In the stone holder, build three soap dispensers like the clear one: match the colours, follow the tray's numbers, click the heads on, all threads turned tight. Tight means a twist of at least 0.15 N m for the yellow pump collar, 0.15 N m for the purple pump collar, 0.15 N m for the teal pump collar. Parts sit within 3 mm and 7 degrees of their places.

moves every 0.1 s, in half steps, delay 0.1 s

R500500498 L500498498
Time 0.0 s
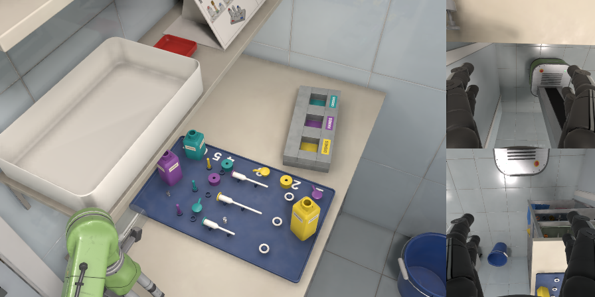C550 R497708258500600500412500547126t518426647i518574647m482574647r482426647e510673188 L433713335500600500588500453126t518574647i518426647m482426647r482574647e426668260

R506502501t500506500i500494500m500494500r500506500
R518506504502502498500t500512500i500489500m500489500r500511500
R537514511506502499500t500511500i500489500m500489500r500511500
R556522519510504497500t500509499i500489499m500489499r500510499
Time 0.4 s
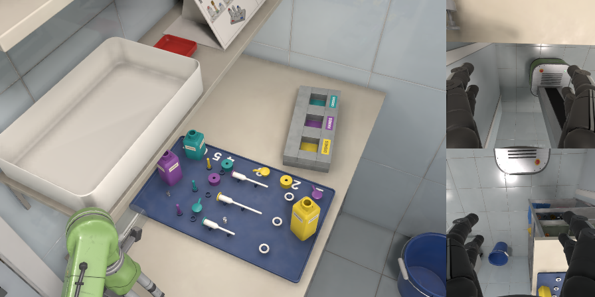C550 R501710260501600502412500547110t518437647i518563647m482563647r482437647e510675188 L432713335500600500588500453126t518574647i518426647m482426647r482574647e426668260

R576528525512506495500t500506500i500489500m500489500r500511500e504530500
R590530528513508493500t500505500i500489500m500489500r500511500
R598526523513508493500t500505500i500488500m500488500r500512500
R603518515513508491500t500507500i500489500m500489500r500511500
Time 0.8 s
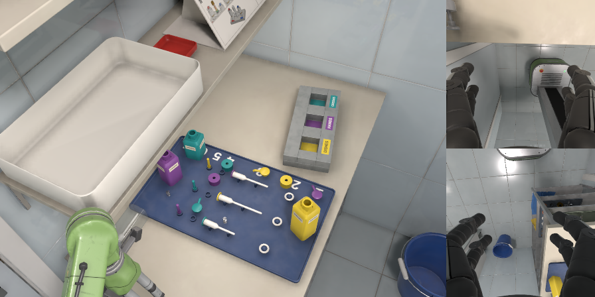C550 R520716266504599510415498552090t518444647i518550647m482550647r482449647e511682188 L433713335500600500588500453126t518574647i518426647m482426647r482574647e426668260

R606508504509510493500t500508500i500496500m500496500r500504500
R607500494503510494500t500508500i500496500m500496500r500504500
R608494486496510496500t500502500i500499500m500499500r500501500
R608488482494510495500t500505500i500485499m500485499r500515499
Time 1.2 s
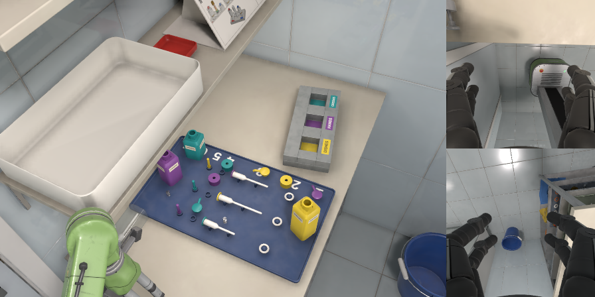C550 R542717266508599512418500558075t518453647i518544647m482544647r482456647e513683191 L433713335500600500588500453126t518574647i518426647m482426647r482574647e426668260

R605486473494510497500t500501500i500499500m500499500r500501500
R601486467492510499500t500504500r500499500
R599488455492510501500e527474517
R592490442494510501500
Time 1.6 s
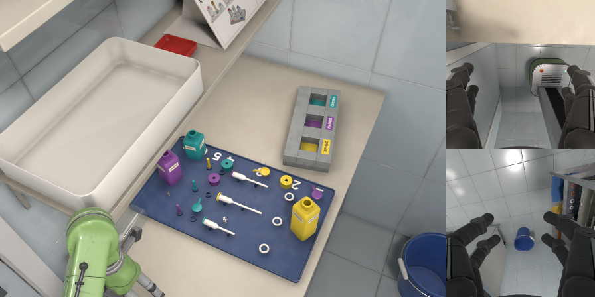C550 R562714261509599507422502563070t518455647i518541647m482541647r482459647e517680195 L433713335500600500588500453126t518574647i518426647m482426647r482574647e426668260

R585492431496510502500
R577496423498510502500
R574494418498510502500
R572496418498510502500
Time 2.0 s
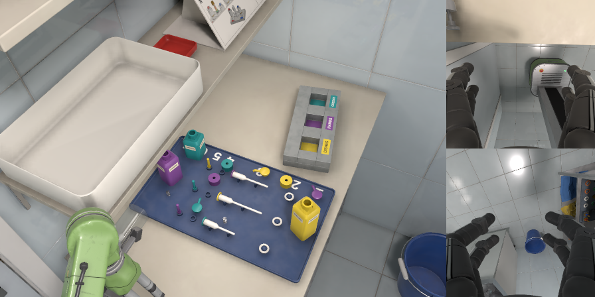C550 R580713246506600504427502568070t518457647i518543647m482543647r482458647e522676195 L433713335500600500588500453126t518574647i518426647m482426647r482574647e426668260

R574498420498508502500
R574498420496508504500
R574498420496510504500
R574498420498510504500
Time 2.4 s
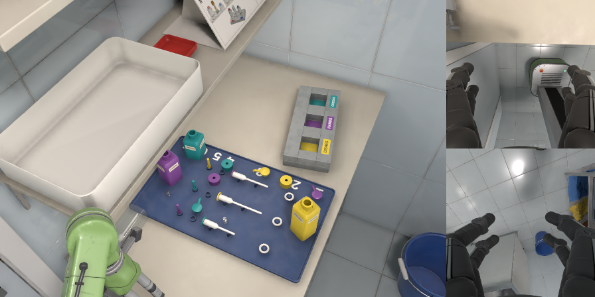C550 R598713227503600502432501573070t518457647i518543647m482543647r482458647e530673194 L433713335500600500588500453126t518574647i518426647m482426647r482574647e426668260

R569498422498508504500
R563496429496508502500
R547496444496506502500
R530498463498504502500
